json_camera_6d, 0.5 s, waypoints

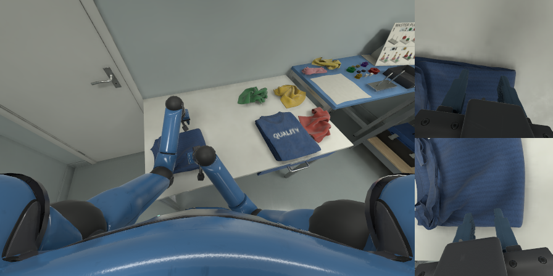R -66 95 712, -26 14 96, 94 -20 28, 34. L -144 -89 827, 0 27 96, 97 -24 6, 49. Base. Head 0 57. Camera 1572, 0 -54 -84
{"right": {"position": [-0.066, 0.095, 0.712], "rotation": [-0.230, -0.970, 0.076, 0.938, -0.200, 0.284], "gripper": 0.034}, "left": {"position": [-0.144, -0.089, 0.827], "rotation": [-0.246, -0.934, 0.259, 0.969, -0.238, 0.064], "gripper": 0.049}, "base": [0.000, 0.000, 0.000], "head": [0.000, 1.000]}

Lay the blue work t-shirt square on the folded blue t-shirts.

{"right": {"position": [-0.010, 0.107, 0.757], "rotation": [-0.247, -0.937, 0.249, 0.935, -0.162, 0.316], "gripper": 0.052}, "left": {"position": [-0.062, -0.077, 0.868], "rotation": [-0.249, -0.913, 0.323, 0.947, -0.159, 0.280], "gripper": 0.052}, "base": [0.000, 0.000, 0.000], "head": [0.003, 1.000]}
